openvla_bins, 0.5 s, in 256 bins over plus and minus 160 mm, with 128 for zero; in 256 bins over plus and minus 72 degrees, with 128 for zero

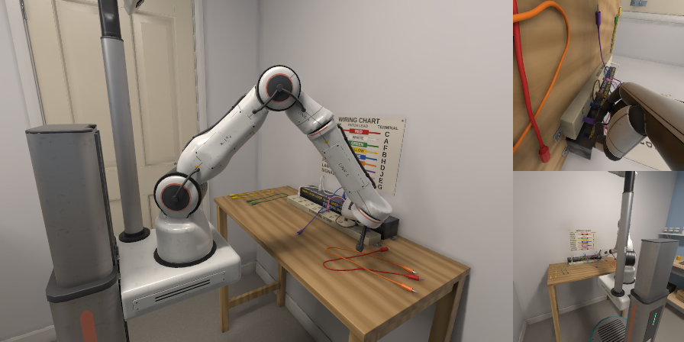R 432 190 937, 75 37 55, -51 -22 83, 0, tips 23 57 154, 27 76 157, 9 62 92, -14 59 81, -31 59 74. Base. Camera 472, 1 -97 -24

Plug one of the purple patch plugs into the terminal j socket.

129 133 130 128 128 128 0 129 132 125 130 124 125 128 129 127 128 131 126 128 128 128 128 128 128
